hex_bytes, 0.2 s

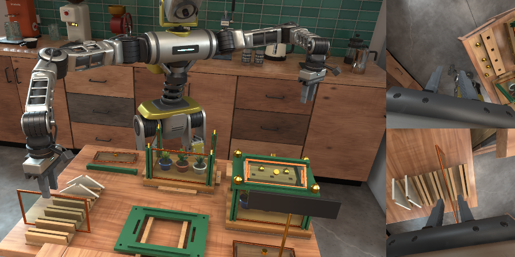R -379 585 723, 0 100 0, -13 0 -99, 30. L 474 455 1183, 0 100 0, -78 0 -63, 36. Base. Camera 735, 2 46 89, 100 -5 0

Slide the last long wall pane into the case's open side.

80880390981D80381BBAB800800800800800800AB2800800800
